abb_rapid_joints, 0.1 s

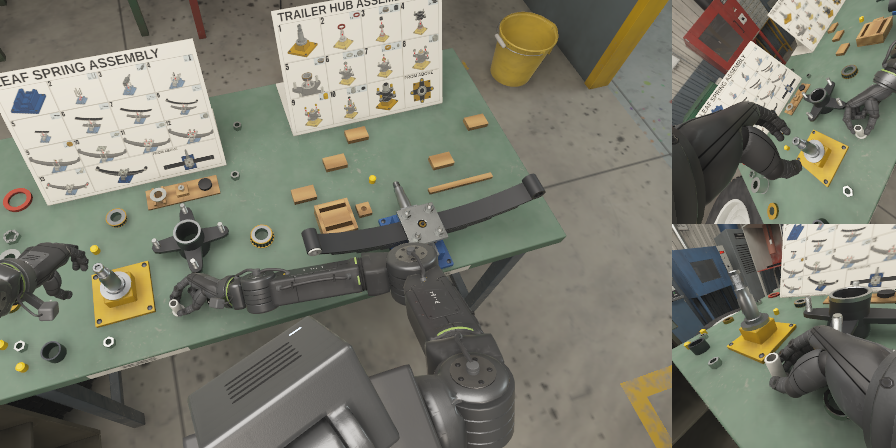R joints 54 15 -91 92 15 -25 112, 447 189 20, -21 79 -57, 97 25 0, 14, tips 13 25 104, 20 52 106, 5 51 105, -8 34 54, -18 33 48. L joints 83 85 -70 123 88 -65 14, 453 307 234, 0 0 -100, -90 43 0, 36, tips 12 -15 104, 20 -64 105, 6 -63 105, -8 -34 56, -18 -33 50. Torso joints 710. Base. Camera 38 8 988, 45 -17 -88, -30 -95 3
T_ROB_R: MoveAbsJ [54.2,14.8,-91.0,91.9,15.0,-25.3,112.4], vmax, fine, tool0;
T_ROB_R: g_MoveTo 13.9;
T_ROB_R: Set_thumb [12.6,25.1,104.5];
T_ROB_R: Set_index [19.7,51.7,105.7];
T_ROB_R: Set_middle [5.4,51.4,105.2];
T_ROB_R: Set_ring [-8.4,33.8,53.9];
T_ROB_R: Set_little [-17.6,32.9,48.3];
T_ROB_L: MoveAbsJ [82.7,84.8,-70.0,122.7,87.6,-64.7,14.2], vmax, fine, tool0;
T_ROB_L: g_MoveTo 36.0;
T_ROB_L: Set_thumb [12.3,-15.0,104.4];
T_ROB_L: Set_index [19.8,-63.9,105.0];
T_ROB_L: Set_middle [5.7,-63.3,105.4];
T_ROB_L: Set_ring [-7.9,-34.0,55.8];
T_ROB_L: Set_little [-18.1,-32.9,49.6];
Set_torso [709.6];
Set_base [0.0,0.0,0.0];

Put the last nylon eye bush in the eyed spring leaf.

T_ROB_R: MoveAbsJ [54.7,15.0,-91.0,92.6,15.4,-25.8,112.4], vmax, fine, tool0;
T_ROB_R: g_MoveTo 0.0;
T_ROB_R: Set_thumb [12.9,30.9,103.2];
T_ROB_R: Set_index [19.8,47.6,104.6];
T_ROB_R: Set_middle [5.3,49.0,104.1];
T_ROB_R: Set_ring [-8.4,33.9,52.6];
T_ROB_R: Set_little [-17.7,32.9,46.3];
T_ROB_L: MoveAbsJ [82.7,84.7,-70.0,122.7,87.6,-64.8,14.2], vmax, fine, tool0;
T_ROB_L: g_MoveTo 36.2;
T_ROB_L: Set_thumb [12.2,-15.1,104.4];
T_ROB_L: Set_index [19.8,-63.9,104.9];
T_ROB_L: Set_middle [5.7,-63.9,104.7];
T_ROB_L: Set_ring [-7.9,-34.1,55.9];
T_ROB_L: Set_little [-17.8,-33.0,48.9];
Set_base [0.0,-0.2,0.0];
